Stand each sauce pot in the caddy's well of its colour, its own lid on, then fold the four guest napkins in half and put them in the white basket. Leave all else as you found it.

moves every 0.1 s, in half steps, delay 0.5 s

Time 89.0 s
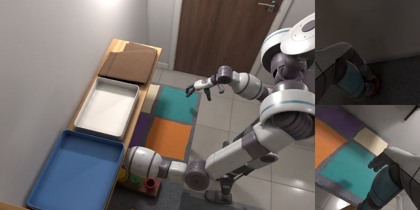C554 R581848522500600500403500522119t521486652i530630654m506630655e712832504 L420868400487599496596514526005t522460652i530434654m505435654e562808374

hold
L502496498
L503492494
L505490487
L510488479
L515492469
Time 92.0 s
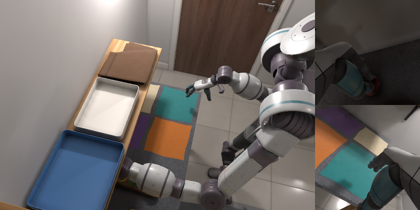C554 R581848522501600500403500522119t521486652i530630654m506630655e712832504 L438865376486599496596514526004t522460653i530435654m506435655e580812350

L570470481
L570470483
L568466485
L570468487
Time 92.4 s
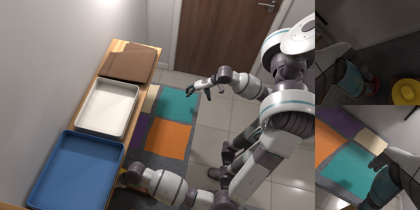C554 R581848522500600500403500522119t521486652i530630654m506630655e712832505 L453861370486599496596515525004t522460653i529435653m506436655e594814339

L572472488
L574476490e555482460
L575482492e556482462
L576490500e560486470
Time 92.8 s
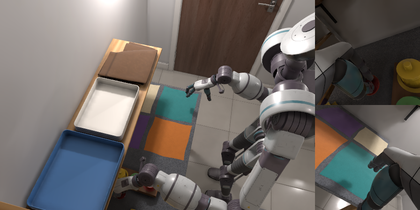C554 R581848522501600500403500522119t521486652i530630654m506630655e712832504 L468855366486599496596515525004t522460653i530436654m506436655e606812328

L578492506e559490478
L574492518e554496488
L571500532e546506499
L558502540e533512508
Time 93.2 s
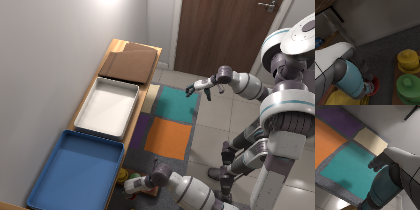C554 R581848522500600500403500522119t521486652i530630654m506630655e712832504 L483849364486599496596515525004t522460653i530436654m506436655e618809319

L541504547e518518516
L526504543e508518519
L515504532e502514516
L506502517e499508508
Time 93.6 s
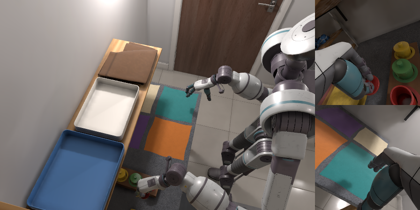C554 R581848522500600500403500522119t521486652i530630654m506630655e712832504 L500846366486599496596514525004t522460653i530436654m506436655e631807314

Le500504502
Lt499492498i500502499m500506497
L500498500502500500500
hold
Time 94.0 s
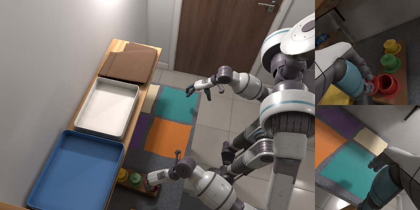C554 R581848522500600500403500522119t521486652i530630654m506630655e712832504 L510847375486599496596514525004t522460653i530436654m506436655e636810317

hold
L498500504
L495500508
L488504515
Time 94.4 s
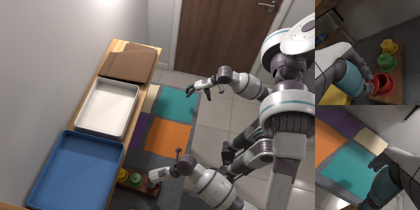C554 R581848522500600500403500522119t521486652i530630654m506630655e712832504 L511847377487599496596514525004t522460653i530436654m506436655e636811318

L484508520
L480512518
L483516512
L487514507
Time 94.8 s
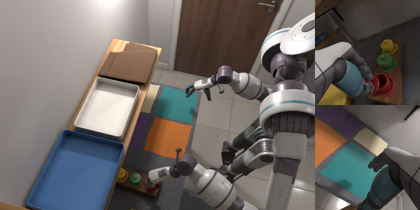C554 R581848522500600500403500522119t521486652i530630654m506630655e712832504 L511847377487599497596514525004t522460653i530435654m505436655e636811318

L494512503
L498510500
L500508500
L500508500
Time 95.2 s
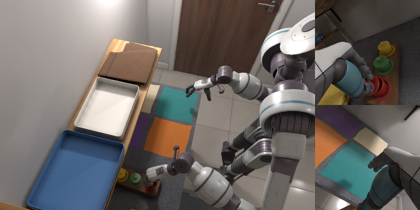C554 R581848522501600500403500522119t521486652i530630654m506630655e712832504 L508849381487599497596514525004t522460653i530435654m505436655e633814322

L500510500
L500510500
L500508500
Li499504499m501507497
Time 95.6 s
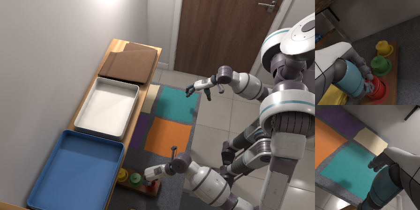C554 R581848522500600500403500522119t521486652i530630654m506630655e712832504 L506852382487599497596514525004t522460653i530435654m505436655e632815324

Lt499490497i499505498m501507496
Lt499489497i499506498m501508496
Lt500488497
Lt500491498i500505499m501506497
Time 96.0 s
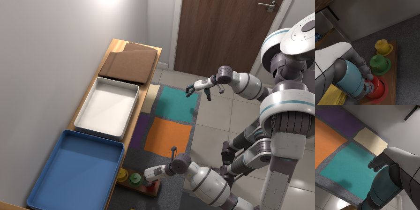C554 R581848522500600500403500522119t521486652i530630654m506630655e712832504 L506854382487599497596514525004t522460653i530435654m505436655e633816324

Lt500497499i500502499m500502499
L500504500t500501500i500500499m500499500
L500502500i500499500
Lt500501500i500499500m500499500
L500500500t500502500i500499500
Lt500504500i500497500m500497500
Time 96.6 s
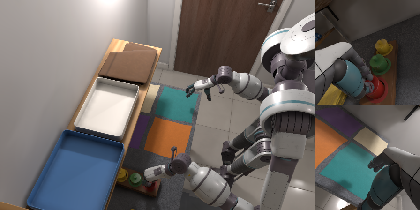C554 R581848522501600500403500522119t521486652i530630654m506630655e712832504 L506854382487599497596514525004t522459653i530435654m506436655e632816324

L500498500t500508500i500490500m500490500
Lt500513501i500484500m501487499
Lt500514500i500484500m501486499
Lt500512501i500488501m500486500
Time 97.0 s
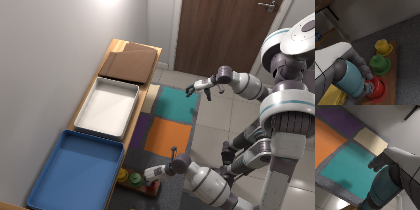C554 R581848522500600500403500522119t521486652i530630654m506630655e712832504 L506854382487599497596514525006t522460652i530433654m505434655e633816324

Lt500505500i500494500
Lt499500500
Rt500501501i500499501m500498500 L500498500t500498500i500499500
R496500498t500505501i500495501m500495500e499500512 L500492500t500502500i500495500m500496500e495494493
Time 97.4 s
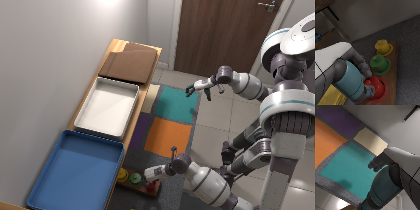C554 R581848522500600500403500522119t521486652i530630654m506630655e712832504 L506853382487599497596514525028t522470653i530421654m506423654e633816324

R493500493t500508501i500492501m500492500e497500526 L500482500t500506500i500492500m500493500
R482500484t500511501i500491500m500490500e486502539 L502470502
R469500472t500512501i500495499m500489500e473508547 L505464509t500502500
R452500461i500497498m500489500e452512553 L511474525500508498500t500499500
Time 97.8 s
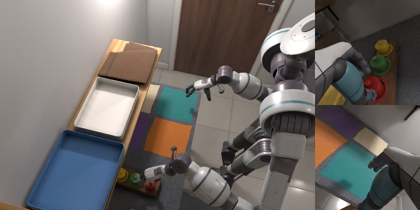C554 R581848522500600500403500522119t521486652i530630654m506630655e712832504 L506853382487599497596514525045t521477653i530412654m505411655e633816324

R443504452500502500500i500496499m500489500e438516550 L521494545500516496500t500498500
R435502447500504502500t500501498i500493499m500489500e430518533 L526498559500520496500
R438506445500504502500t500504499i500491500m500489500e429516525 L533502568501524494500
R439502447t500508500i500490500m500489500e431516505 L534498572501526494500
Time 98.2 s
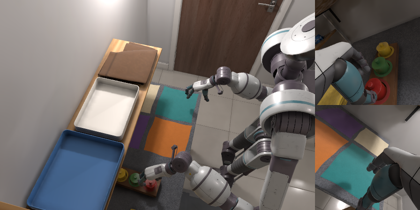C554 R578848519500600500403500522103t521495653i530617657m506620654e711832509 L506848382486599497596514525057t521482653i530405654m505405655e631815323

R443506448498502502500t500510500i500489500m500495500e433514505 L536502574501526492500
R446508446498502504500t500511500i500490500m500495500e437510509 L534504576503526494500
R447512448t500510500i500496500e441508502 L530506578503524494500
R451516450500500502500t500499500m500499500e444504512 L528514577500522496500
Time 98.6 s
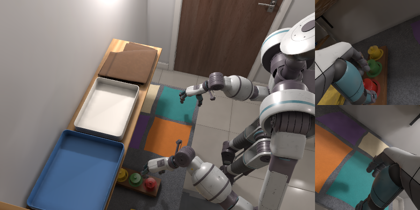C554 R566849509500600501403500524085t522503654i530610655m506606654e698835519 L511847392489599498598511514055t521480653i530404654m505404655e630814322

R457524451500500502500t500505499i500494499m500496499e451502511 L524528573500520496500
R463530456500500502500t500500499i500498500m500499500e466504494 L523540571500518496500
R466532460t500504500e470502501 L521544567500516496500
R472528465t500507500i500497500m500499500e470498521 L518542558502512498500
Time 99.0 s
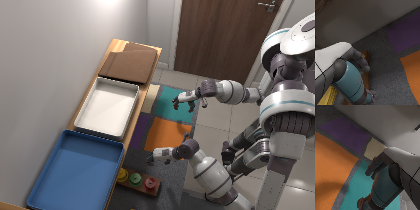C554 R553850498499600501403498526062t522515653i530598655m506598655e683839520 L518847408493600500600507495055t521480653i530404654m505404655e627815324

R481528474500500502500t500502500i500501500m500501500e478498516 L515540548502510498500
R488522483 L510530535500508498500
R493512489 L506516521
R497504494 L503506508
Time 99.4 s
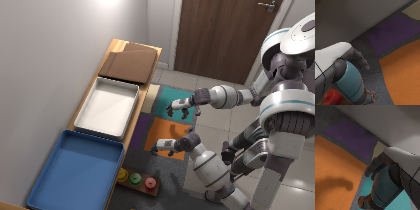C554 R544856487498600501404498526056t522519653i530595654m506595654e673840521 L524854424496600500598504481055t521480653i530404654m505404655e624819330

hold
hold
hold
R500500500
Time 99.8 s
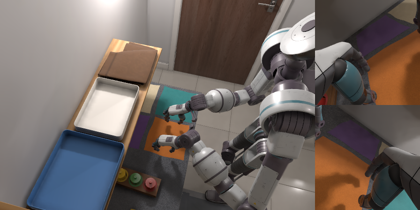C554 R540861483497600501404497527053t522522653i530595655m506595654e668839522 L526861433497600500597503475055t521480653i530404654m505404655e623822335

hold
L498500500
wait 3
R500504500 L500502500
R500508500 L500508500
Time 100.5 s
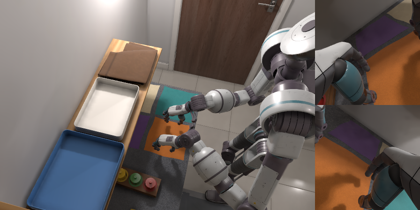C554 R540861482497600501404497526055t521521653i530596655m506596654e667839522 L527861434497600501597503474055t521480653i530404654m505404655e623823336

R502516500 L502516502
R502522500 L502524502
R502526500 L502526502
R500526500 L502524502
R500520500 L504520502
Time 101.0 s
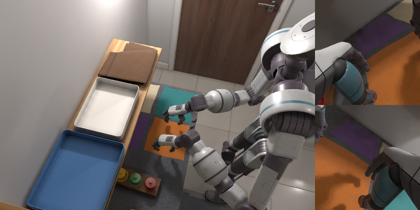C554 R540862482497600501404497526055t521521653i530596655m506596654e668839522 L527862434497600501597503474055t521480653i530404654m505404655e623823336

R500512500 L502514500
R500510502 L500510500
R500510502 L500510500
R500510500 L502510500
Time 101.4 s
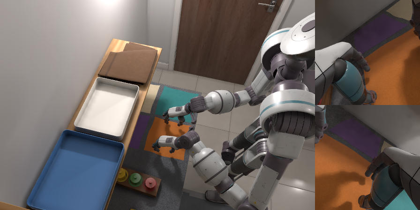C554 R540866482497600501404497526055t521521653i530596655m506596654e669839522 L527866434497600501597503474055t521480653i530404654m505404655e625824337

R500506500 L500508500
R500506500 L500506500
R500504500 L500504500
hold
